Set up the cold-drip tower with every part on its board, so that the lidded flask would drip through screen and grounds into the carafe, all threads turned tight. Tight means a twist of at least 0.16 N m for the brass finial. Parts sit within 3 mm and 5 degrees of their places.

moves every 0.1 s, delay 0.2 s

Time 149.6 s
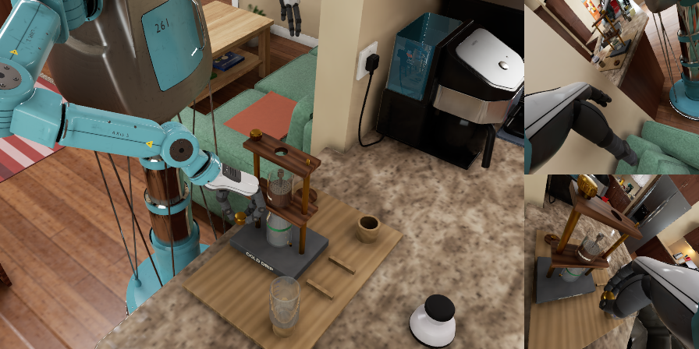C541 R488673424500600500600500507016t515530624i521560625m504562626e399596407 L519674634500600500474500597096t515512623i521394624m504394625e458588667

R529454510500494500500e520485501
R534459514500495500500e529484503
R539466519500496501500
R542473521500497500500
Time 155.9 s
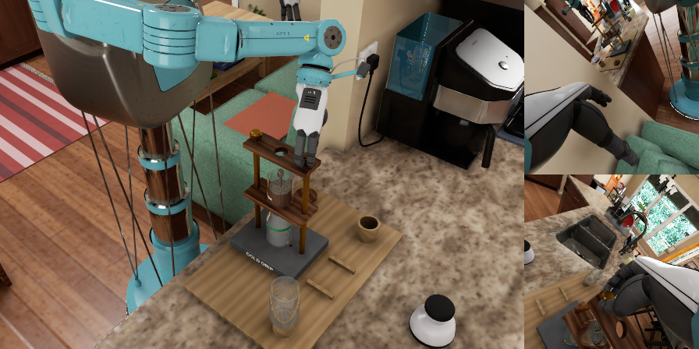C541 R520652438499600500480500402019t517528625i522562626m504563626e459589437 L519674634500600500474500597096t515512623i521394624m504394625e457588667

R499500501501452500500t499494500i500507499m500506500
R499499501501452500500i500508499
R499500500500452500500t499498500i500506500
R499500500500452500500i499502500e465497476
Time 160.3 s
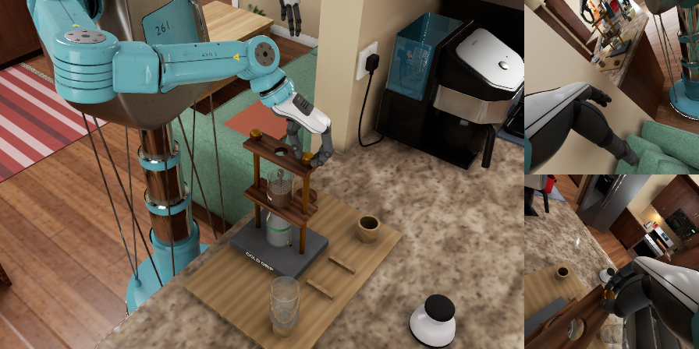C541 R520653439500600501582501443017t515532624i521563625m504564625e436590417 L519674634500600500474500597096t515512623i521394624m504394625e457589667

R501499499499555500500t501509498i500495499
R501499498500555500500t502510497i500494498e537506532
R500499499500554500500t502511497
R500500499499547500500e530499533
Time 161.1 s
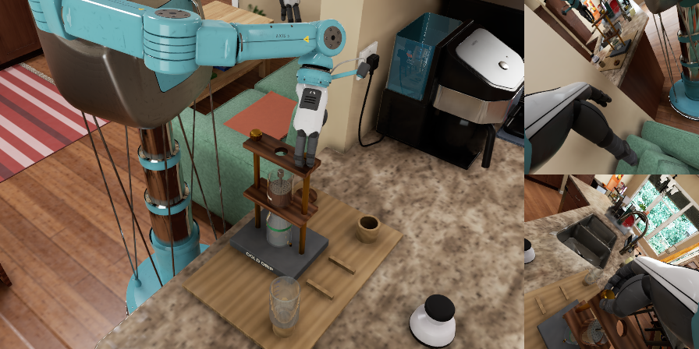C541 R520653438500600500462500407017t515531624i522562625m504563625e462591440 L519674634500600500474500597096t515512623i521394624m504394625e458588667

Rt501507498i499497499
hold
Rm500496498
hold
hold
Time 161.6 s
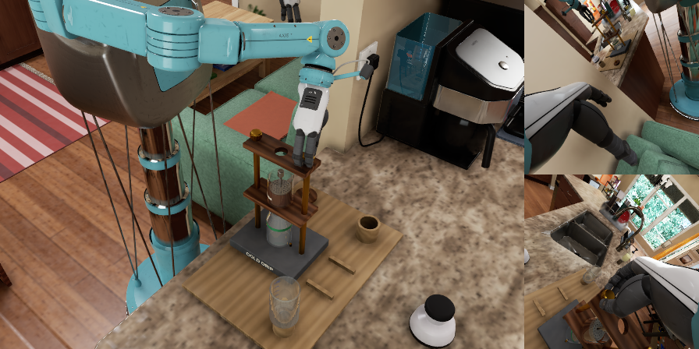C541 R520652438500600500462500408017t515531624i521563625m504563625e462591440 L519674634500600500474500597096t515512623i521394624m504394625e458588667

hold
hold
R500498500
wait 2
R500498501500496500500t501506499i500497499m500497499
R500498501500491500500t500502500i500499500m500499500
R500498501500481500500t500499500i500501500m500501500
R500499501500471500500t500498500i500501500m500501500e484490481
R499500501500461500500t499498500i500502500m500502500
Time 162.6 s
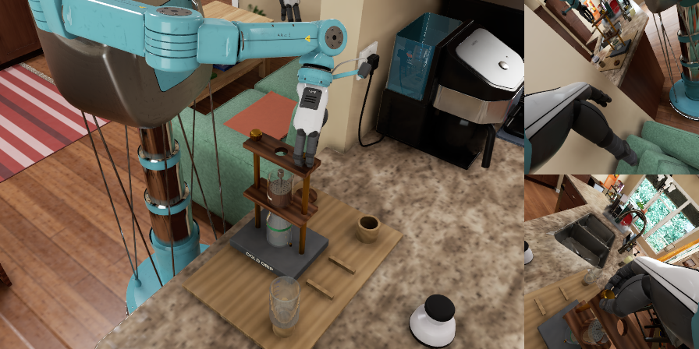C541 R520652438500600500471500404018t516531624i521564625m504564626e460590437 L519674634500600500474500597096t515512623i521394624m504394625e458588667

R498500501501455500500t499497500i500502500m500503500
R499501501501452500500t500497500i500503500m500504500e467491470
R499501500500451500500
R499500500500451500500t500498500
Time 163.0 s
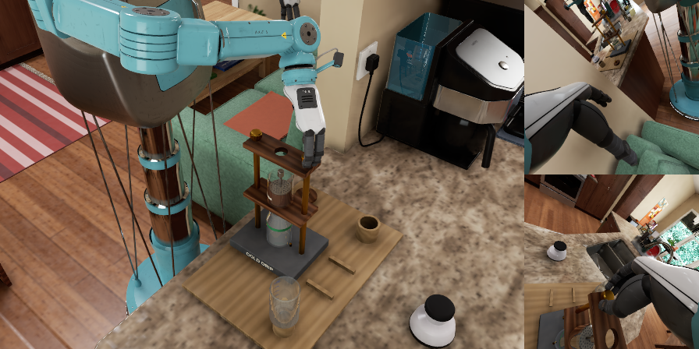C541 R520652438500600500529500404024t515528624i521566625m504567626e449586426 L519674634500600500474500597096t515512623i521394624m504394625e458588667

R499499500500451500500t500498500e466498478
R498500500501451501500i500501500
R498501500501452501500
R500500499501455500500e479500490
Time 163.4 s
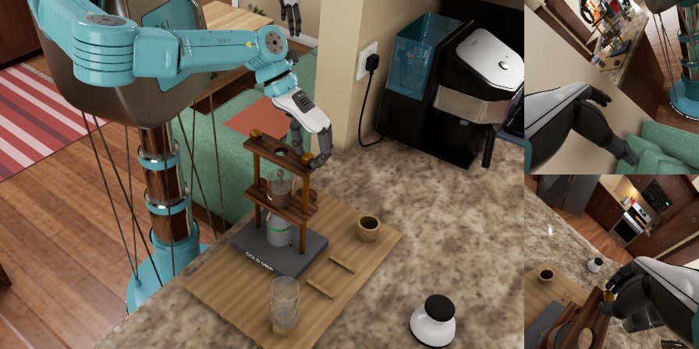C541 R520652439500600499585500447028t515525624i521568625m504569626e435585416 L519674634500600500474500597096t515512623i521394624m504394625e457588667

R500500499501459500500
R500499499501463499500e493501497
R500500499500464499500
R501500499500464500500e503523500 Le500499500
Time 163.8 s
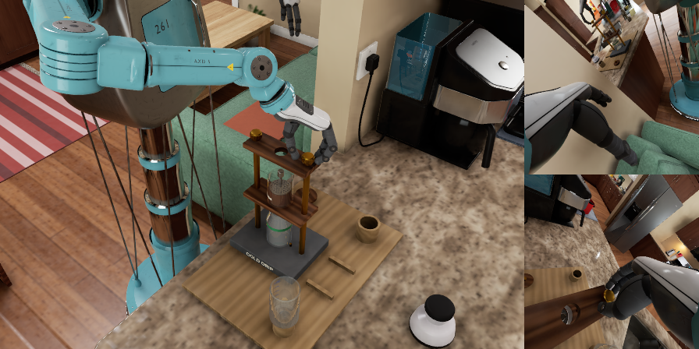C541 R519652439499600500600501508029t515525624i521569625m504569626e429586414 L519674634500600500474500597096t515512623i521394624m504394625e458588667

R500500499500461500500e510535503
R499501499500457500500
R499501499500453500500
R500500499500451500500
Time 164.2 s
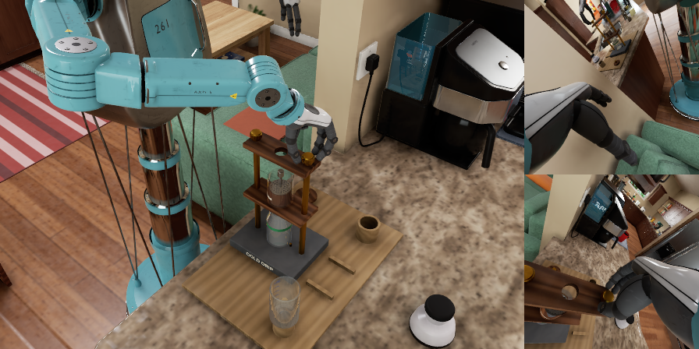C541 R519652438500600500581500559029t515525624i521569625m504569626e432597415 L519674634500600500474500597096t515512623i521394624m504394625e458588667

R501500500500453500500
R501500499499458500500
R501500499499470500500
R500499500499486500500
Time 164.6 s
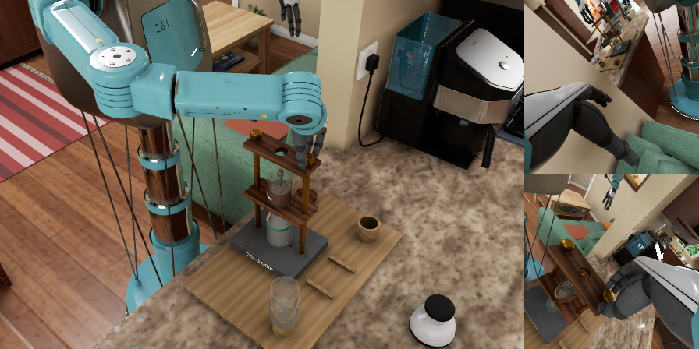C541 R519652438500600501526499596029t515525624i521569625m504569626e450600427 L519674634500600500474500597096t515512623i521394624m504394625e458588667

R500499500499496500500
hold
R500500499499500500500
hold
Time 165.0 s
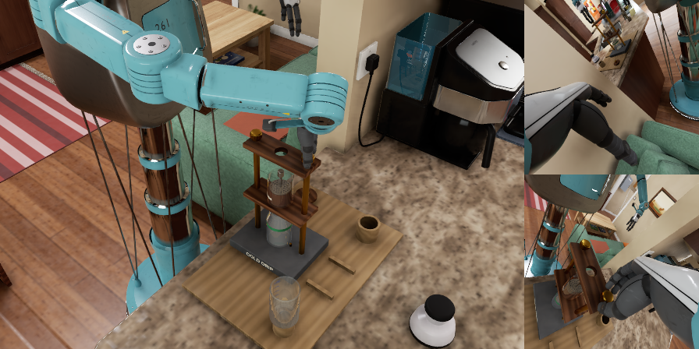C541 R519652438500600501507499600029t515525624i521569625m504569626e454600431 L519674634500600500474500597096t515512623i521394624m504394625e458588667

hold
hold
hold
hold
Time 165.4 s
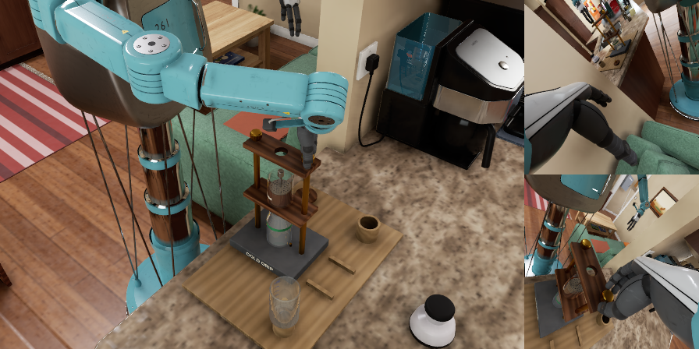C541 R519652438500600500507500600029t515525624i521569625m504569626e454600431 L519674634500600500474500597096t515512623i521394624m504394625e458588667

hold
R500501500
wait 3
R500501500500502500500t500506500i500495500m501493499
R500501500500503500500t500511500i500490500m501488499
R500501499500505500500t500511500i500489500
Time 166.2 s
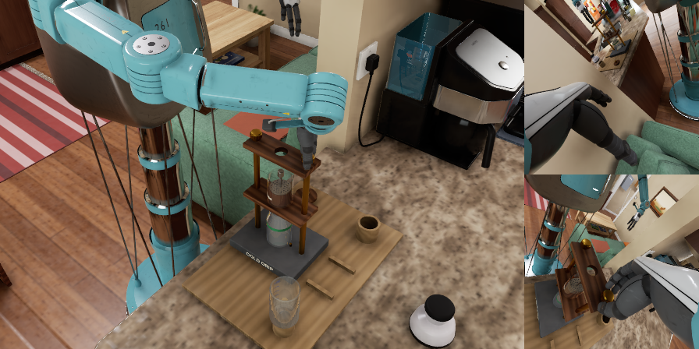C541 R519652438500600500507500600029t515525624i521569625m504569626e454600431 L519674634500600500474500597096t515512623i521394624m504394625e458588667

R500500500500508500500t500502499i500500499m500500499
R500501499500516500500t501506497i500499498m500500498
R500501499500525500500t501511496i499497498m500499498e471498476
R499500500500538500500t502509497
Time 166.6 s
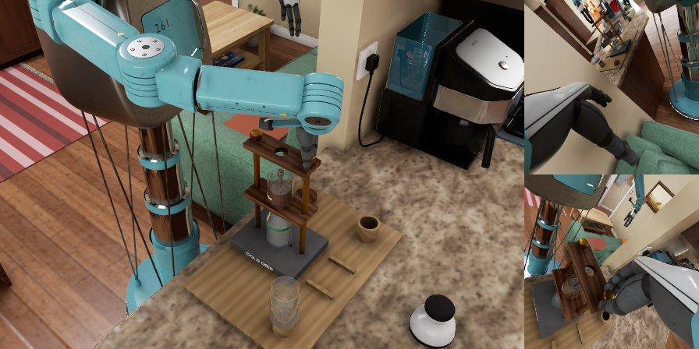C541 R519652438500600500517500599019t515529625i521564625m504563626e449600427 L519674634500600500474500597096t515512623i521394624m504394625e458588667

R499499501500548500500t501506498i499496499
R500499502500549499500t501506498e460487477
R500500502500545499500t501508498i500494498m500497499
R500500501500542499500t502509498e481479491
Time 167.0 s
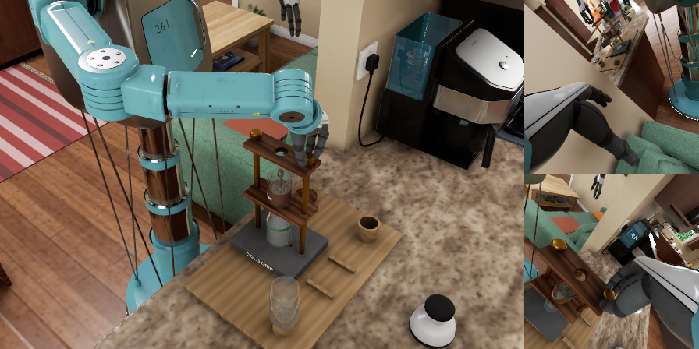C541 R519653438499600499568501573018t515531624i521565625m504564625e433597415 L519674634500600500474500597096t515512623i521394624m504394625e458588667

R501499501501540500500t502510498m500496499
R501499501501538500500e498480500
R501500501501539500500i500494499
R501500501500541500500
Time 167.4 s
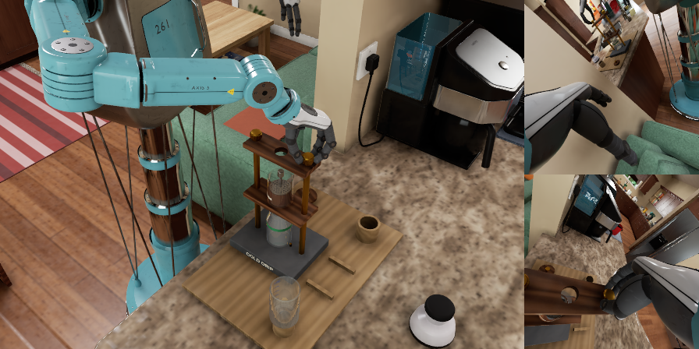C541 R519653438499600500598501522018t514531624i521564625m504563625e428589413 L519674634500600500474500597096t515512623i521394624m504394625e458588667

R501499501500543499500
R502499501500548499500e524497512
R502500500500552500500
R502499500499555500500
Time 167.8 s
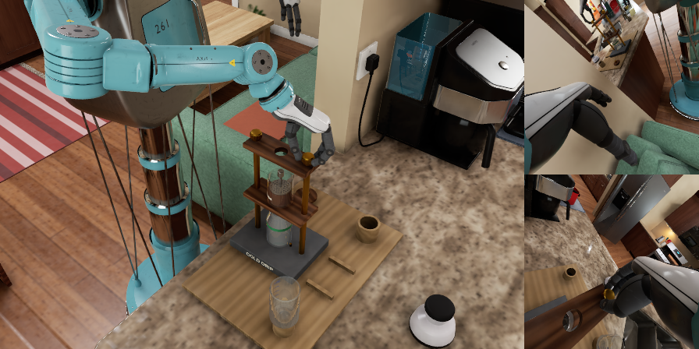C541 R519653438500600500593500463018t514531624i522564625m504564625e434587416 L519674634500600500474500597096t515512623i521394624m504394625e458588667

R502499499499556500500e542503529
R502499499500556501500
R502499499500555501500
R501499499500549501500t504511497e532508532
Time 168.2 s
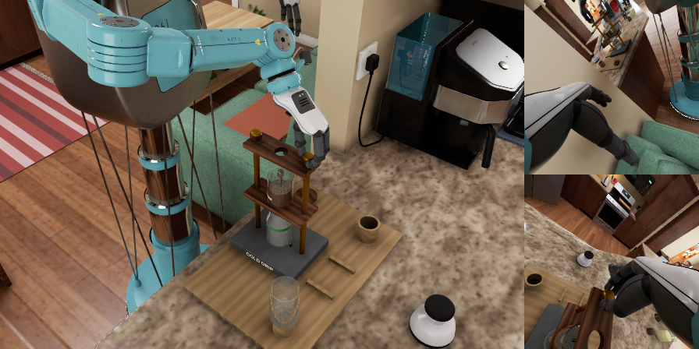C541 R520653438501600500539500408018t514530624i522563625m504563625e450588427 L519674634500600500474500597096t515512623i521394624m504394625e458588667

R500500500500540501500t504512497i499494499m500495499
R500500500500524500500
R499500500500509500500
Rt501507498i500496498
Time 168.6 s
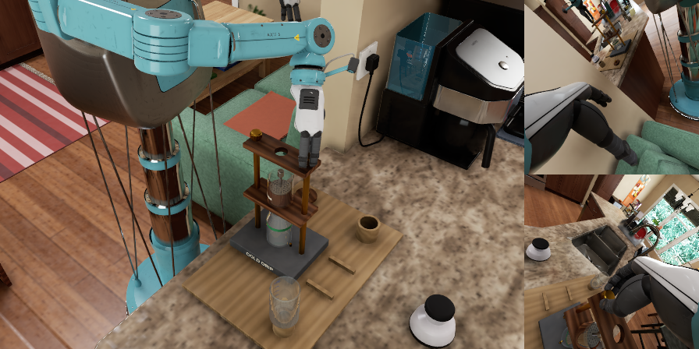C541 R520653438500600500476500403016t516532624i521562625m504563626e460591437 L519674634500600500474500597096t515512623i521394624m504394625e458588667

R500500500
Rt500507498
hold
hold
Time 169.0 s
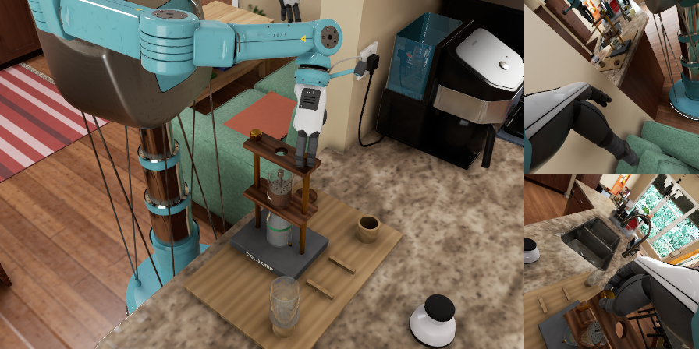C541 R520653438500600500473500404017t517531624i521563625m504563626e460592438 L519674634500600500474500597096t515512623i521394624m504394625e458588667

R500500501500496500500t500504499i500498500m500498499
R500500501500491500500t500501500i500499500m500499500
R500499501500481500500t500499500i500501500m500501500
R500500501500471500500t500498500i500501500m500502500
R500500500500461500500t500497500i500502500m500502500e477490476
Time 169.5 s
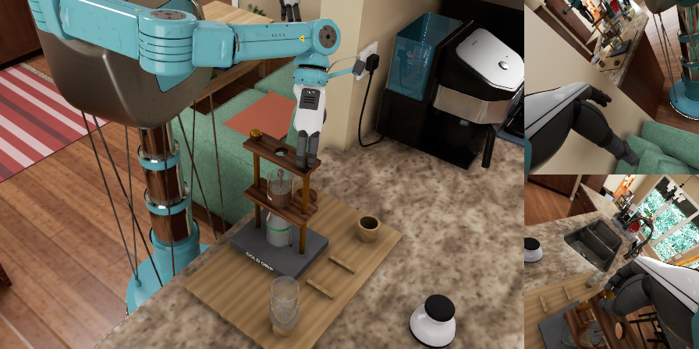C541 R520652438500600500482500402018t517531624i522563625m504563626e458591435 L519674634500600500474500597096t515512623i521394624m504394625e458588667

R499500500500454500500t499497500i500502500m500503500
R498500501500451500500t499495500i500505500m500506500
R498500501501451500500t499496500i500503500m500504499e464494473
R499500500501451500500
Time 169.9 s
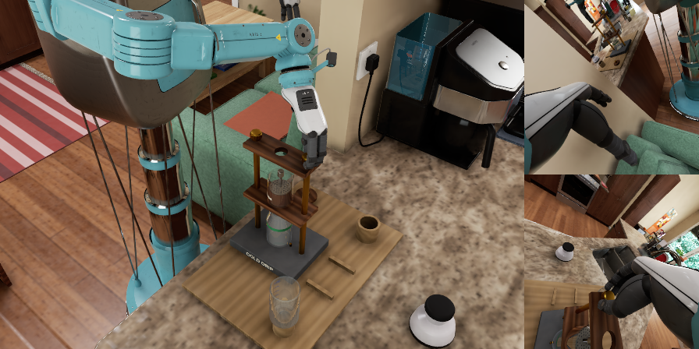C541 R520652438500600500540500408024t517528624i522566625m504566626e446588424 L519674634500600500474500597096t515512623i521394624m504394625e458588667

R499500500500451500500t499499500
R499501500500451500500i500501500
R499500499501453500500e476497489
R499500498501457500500
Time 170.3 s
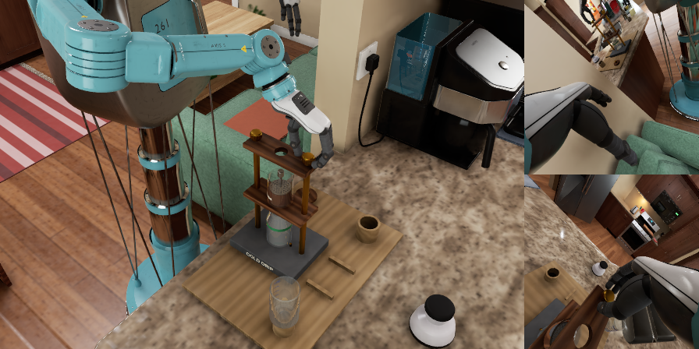C541 R519653439499600499591500458030t516524624i522568625m504569625e432587415 L519674634500600500474500597096t515512623i521394624m504394625e458588667

R500499499501462500500
R501499499500464500500
R501500499500464500500
R500500499500463500500e505529502
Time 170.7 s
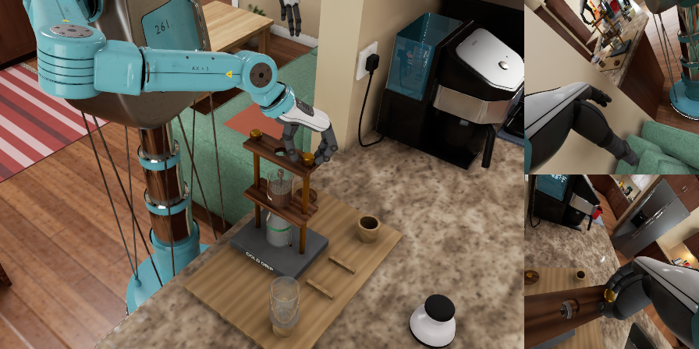C541 R519652439499600500598501517031t516524624i522569625m504569625e428588413 L519674634500600500474500597096t515512623i521394624m504394625e458588667

R499501499500460500500
R499502499500455500500
R500500499500451500500
R500500500500450500500
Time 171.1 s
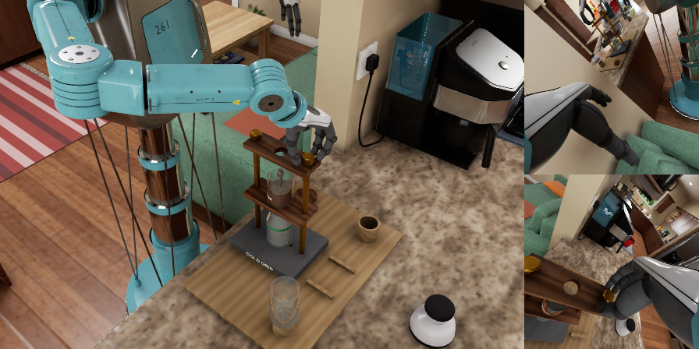C541 R519653438499600500574501567031t516524624i522569625m504570625e434598416 L519674634500600500474500597096t515512623i521394624m504394625e457588667

R501500500500454500500
R501501499500462500500
R500500499499469500500
R500499499498481500500
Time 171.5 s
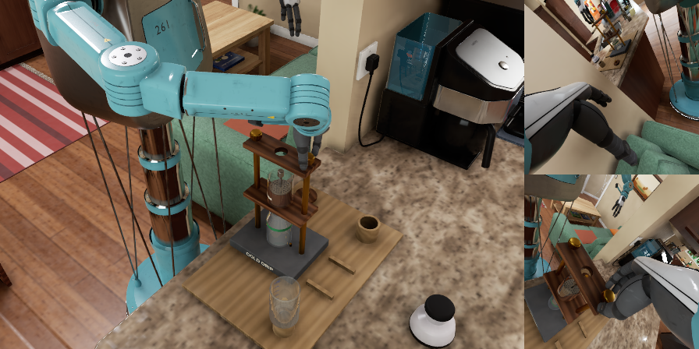C541 R519653438500600501516499599031t516524624i522569625m504570625e453601430 L519674634500600500474500597096t515512623i521394624m504394625e457588667

hold
hold
R499500498499500500500
hold
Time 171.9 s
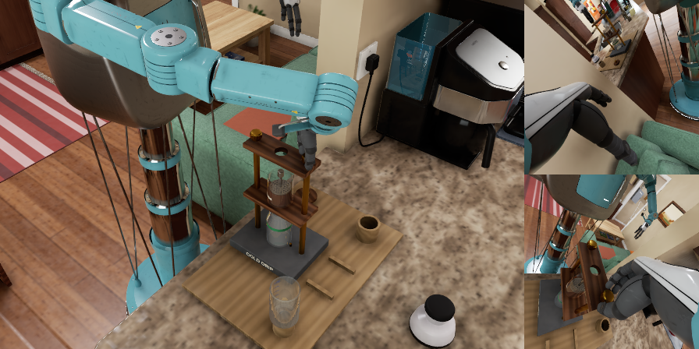C541 R519653438500600501493499600031t516524624i522569625m504570625e460600438 L519674634500600500474500597096t515512623i521394624m504394625e457588667

hold
hold
R500500500500501500500t500505500i499496500m501495500
R500500500500503500500t500511500i499490500m501490500
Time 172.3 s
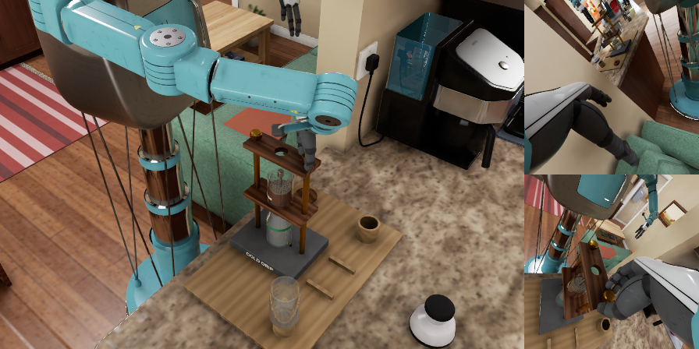C541 R519653437500600500493500600031t516524624i522569625m504570625e460600437 L519674634500600500474500597096t515512623i521394624m504394625e457588667

R500500499500505500500t500512500i500489500m500488500
R500500499500508500500t500502500i500499500m500499500
R500501499500516500500t500505498i500498499m500501499
R500501500500525500500t501510496i499495497m500500498e468501469
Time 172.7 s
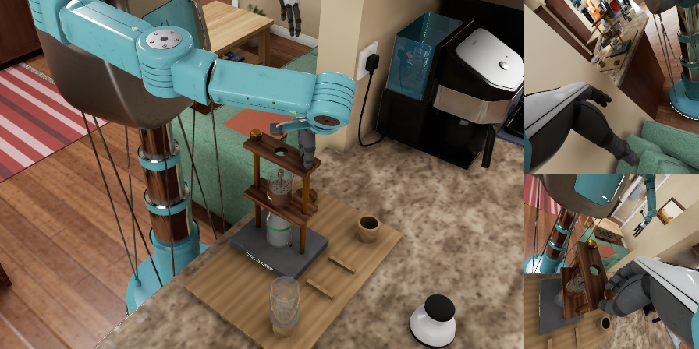C541 R519652437500600500498500600018t515530625i521564626m504563626e457600434 L519674634500600500474500597096t515512623i521394624m504394625e457588667

R499501500500537500500t501511496m500498498
R499500501500546500500t501508498m500496499
R500499502500550499500i500493498m500495499e454493470
R501500502501550499500t502509498i500492498
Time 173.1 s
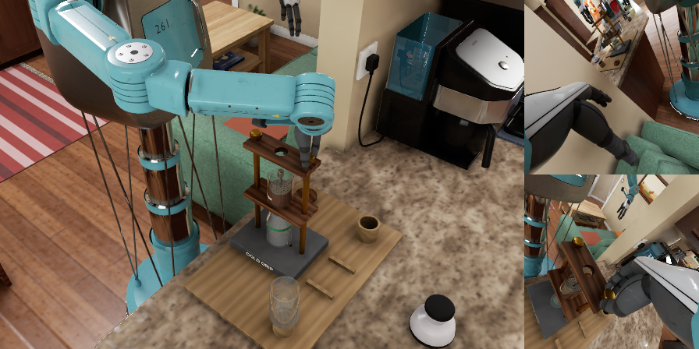C541 R519653437499600499540501592018t515532624i521565625m504565625e440600420 L519674634500600500474500597096t515512623i521394624m504394625e458588667

R501500501501546499500t502511497
R501499501501541499500t503512497
R501500501501539500500
R501500501501539500500
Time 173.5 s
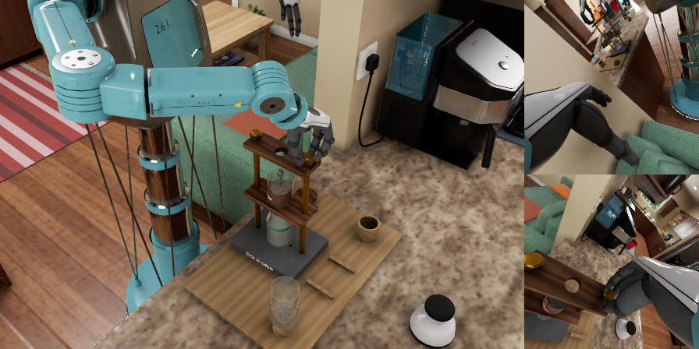C541 R519653438500600499589501545017t514531624i522563625m504563625e428595413 L519674634500600500474500597096t515512623i521394624m504394625e458588667

R501500501500539500500
R501500501500543500500
R502500500500548500500
R502500500500551500500
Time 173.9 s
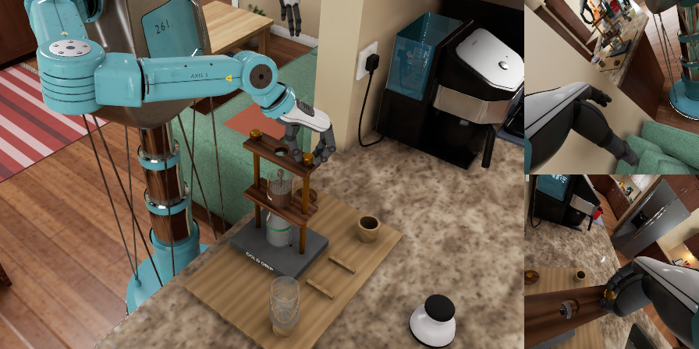C541 R519653439499600500600501491017t515532624i522563625m504564625e429592413 L519674634500600500474500597096t515512623i521394624m504394625e458588667

R502499500500551500500
R502500499499551500500e536501522
R501499499499551500500
R501499499499551500500
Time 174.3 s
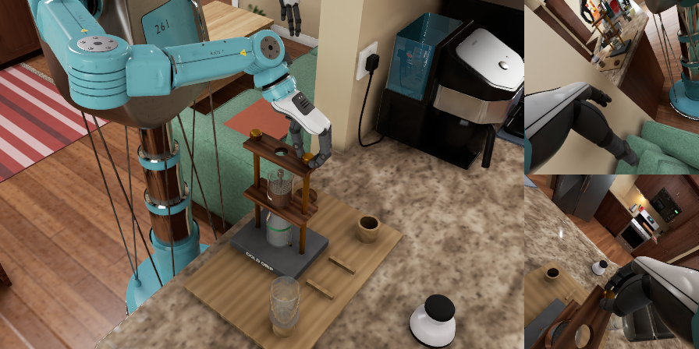C541 R520653439500600501569501427016t515532624i522563625m504564625e442593420 L519674634500600500474500597096t515512623i521394624m504394625e458588667

R501500499500551500500e534506531
R501500499500546500500e531502531
R500499499500539501500m501495498e525494528
R500499500500525501500
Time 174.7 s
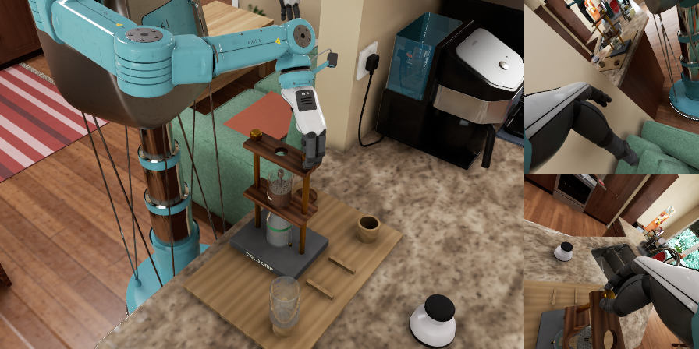C541 R520653438501600500502500400016t515532624i522563625m504564625e456595433 L519674634500600500474500597096t515512623i521394624m504394625e458588667

R500499500500511500500t502509497i499495499
Rt501507498i499496499m500496498
hold
Rt501507498
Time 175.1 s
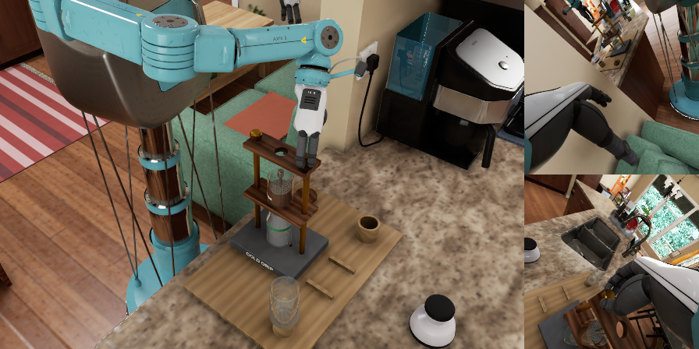C541 R520653438500600500472500404017t516532624i521563625m504564625e460594437 L519674634500600500474500597096t515512623i521394624m504394625e458588667

hold
hold
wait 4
R500498501500496500500t501504499i500498499m500498499
R500498501500490500500t500501500i500499500m500499500e497493495
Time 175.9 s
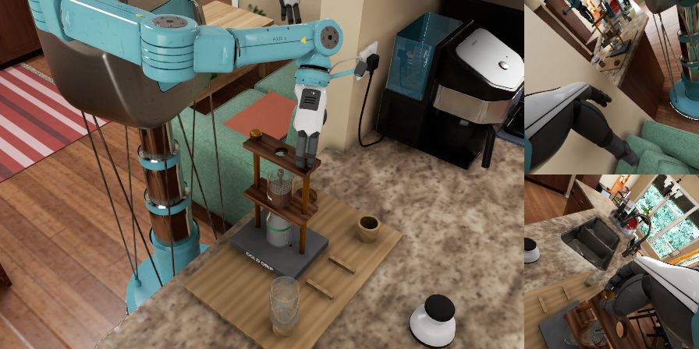C541 R520653438500600500472500404017t516531624i521563625m504564625e460594437 L519674634500600500474500597096t515512623i521394624m504394625e458588667

R500499501500481500500t500499500i500501500m500501500
R500499501500471500500t499498500i500501500m500502500
R499500501500459500500t499498500i500502500m500502500
R499500501500450500500t500497500i500502500m500503500e468492469
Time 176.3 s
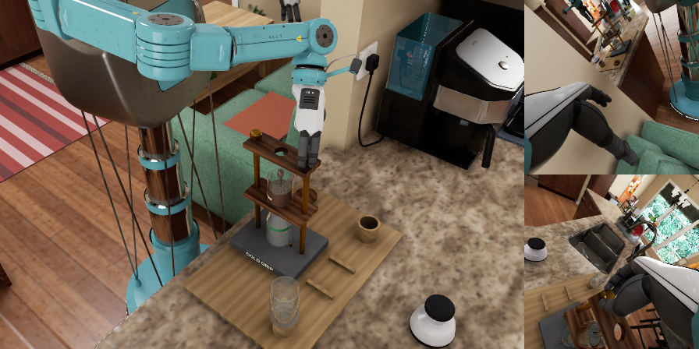C541 R520652438500600500492500400019t516530624i521565625m504565625e456592432 L519674634500600500474500597096t515512623i521394624m504394625e458587667

R498500500500447500500t500496500i500503500m500504500
R498500500500446500500
R498500500501446500500t500497500i500502500m500502500e461497476
R499500500501447500500
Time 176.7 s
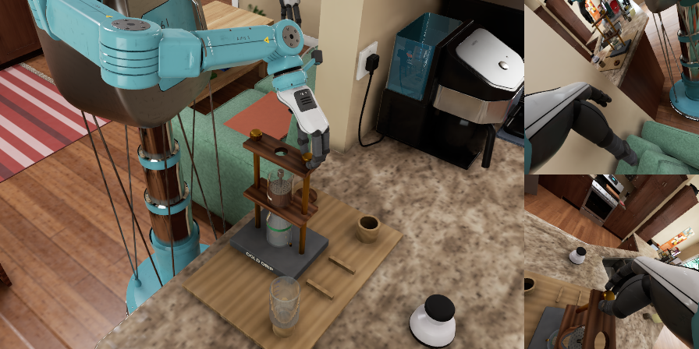C541 R520652439500600500560500420026t516527624i521567625m504569625e441590420 L519674634500600500474500597096t515512623i521394624m504394625e458588667

R499500500501451500500i500501500
R499500499501456500500e482496492 Le499500500
R499500499501459500500
R500499498500461500500
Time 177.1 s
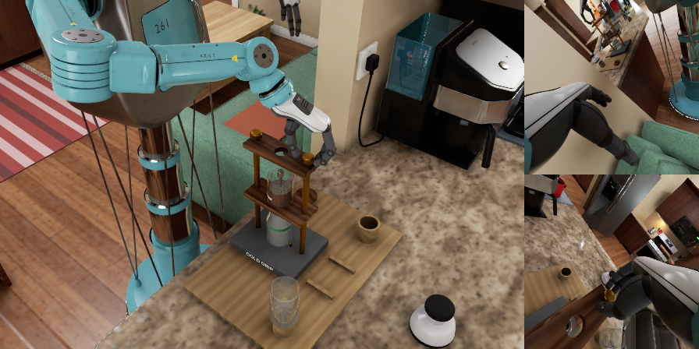C541 R519652439499600500598501482029t516525624i521569625m504570625e429588414 L519674634500600500474500597096t515512623i521394624m504394625e458588667

R500500498500462500500
R500500498500461500500e506522502
R500500500500458500500e512529506
R500501500500456500500
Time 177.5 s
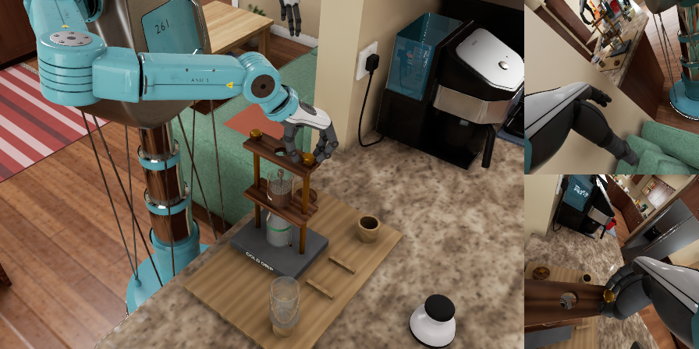C541 R519652438499600500593501538030t516525624i521569625m504570625e429593413 L519674634500600500474500597096t515512623i521394624m504394625e458588667

R500501499500452500500
R500501499500449500500
R501500500500453500500
R501500500500461500500
